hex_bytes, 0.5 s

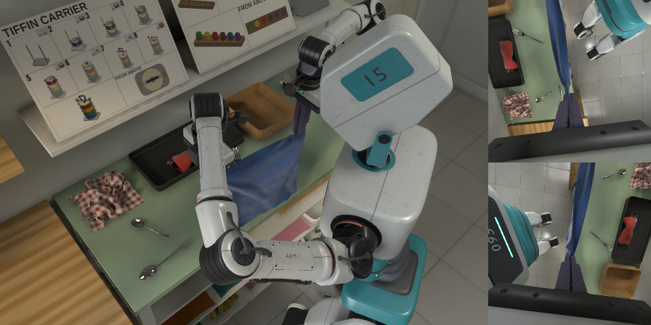R 158 820 875, -3 100 4, -65 -5 76, 2. L -82 818 669, -4 100 4, 65 5 -76, 2. Base. Camera 1942, 0 74 67, 100 0 0

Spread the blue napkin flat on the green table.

7E978497B8548037FEFFF81088997E7AD7FE7FFFA2800800800
